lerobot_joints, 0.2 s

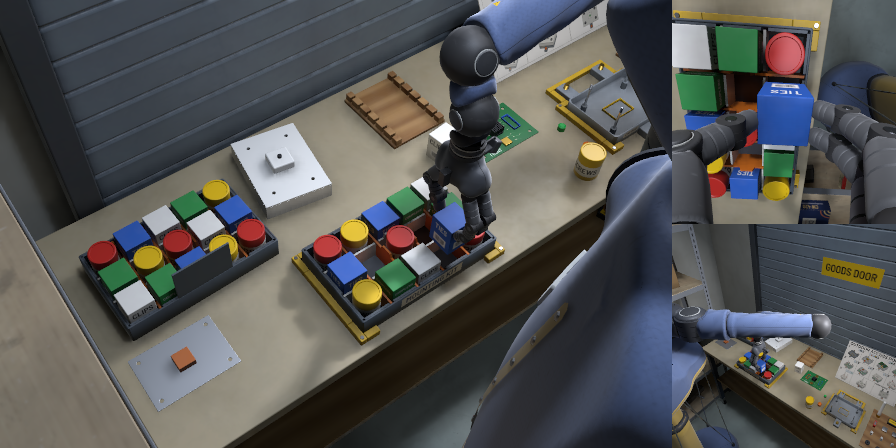R joints 88 77 -115 140 -72 -21 -7, 393 -406 158, 0 0 -100, -92 39 0, 50, tips 0 -36 176, 15 36 178, -15 36 178. Torso joints 915. Base. Camera 125 452 1268, 32 -52 -79, -85 -52 0
{"j1.pos": 87.9, "j2.pos": 76.9, "j3.pos": -115.3, "j4.pos": 140.5, "j5.pos": -72.3, "j6.pos": -21.5, "j7.pos": -6.9, "grip.pos": 33, "thumb_x.pos": 0.0, "thumb_y.pos": -36.5, "thumb_z.pos": 176.1, "index_x.pos": 15.2, "index_y.pos": 35.6, "index_z.pos": 177.9, "middle_x.pos": -15.2, "middle_y.pos": 35.7, "middle_z.pos": 178.0, "t1.pos": 914.8, "forward.pos": 0.0, "left.pos": 0.0, "turn_left.pos": 0.0}

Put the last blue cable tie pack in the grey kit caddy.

{"j1.pos": 86.3, "j2.pos": 76.7, "j3.pos": -115.6, "j4.pos": 139.0, "j5.pos": -70.4, "j6.pos": -22.0, "j7.pos": -8.8, "grip.pos": 23, "thumb_x.pos": 0.0, "thumb_y.pos": -27.5, "thumb_z.pos": 174.2, "index_x.pos": 15.2, "index_y.pos": 28.4, "index_z.pos": 175.9, "middle_x.pos": -15.2, "middle_y.pos": 27.5, "middle_z.pos": 176.0, "t1.pos": 914.8, "forward.pos": 0.0, "left.pos": 0.0, "turn_left.pos": 0.0}
